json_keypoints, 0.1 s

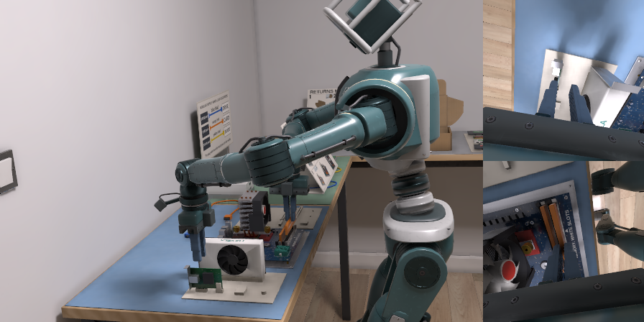R 311 -49 80, 3 0 -100, -100 1 -3, 5. L 476 292 97, 0 -1 -100, -2 -100 1, 20. Base. Camera -23 1584 638, 27 -94 -22, -96 -26 -8
{"right": {"points": [308.0, -49.2, 200.0, 323.9, -49.1, 80.4, 298.6, -48.9, 79.7]}, "left": {"points": [475.1, 292.7, 216.6, 475.2, 271.8, 96.8, 475.9, 311.7, 96.5]}, "base": [0.0, 0.0, 0.000]}

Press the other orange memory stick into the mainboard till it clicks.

{"right": {"points": [306.9, -49.3, 194.8, 321.2, -49.1, 75.2, 301.2, -48.9, 74.5]}, "left": {"points": [475.1, 292.8, 216.6, 475.1, 271.9, 96.8, 475.8, 311.8, 96.5]}, "base": [0.1, -0.1, 0.000]}
